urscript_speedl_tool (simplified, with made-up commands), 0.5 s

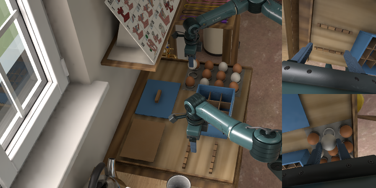R 94 1312 1444, 0 100 2, 29 -2 96, 40. L 68 1289 966, 0 100 0, 28 0 96, 86. Base. Camera 1428, -8 72 69, 99 11 0

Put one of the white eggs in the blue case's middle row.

right: speedl(in_tool([-0.079, -0.180, -0.054, 0.00, 0.00, 0.01]), a=5)
right: rq_move(168)
left: speedl(in_tool([0.000, 0.000, 0.000, 0.00, 0.00, 0.00]), a=5)
left: rq_move(55)
set_base([0.000, 0.000, 0.000])
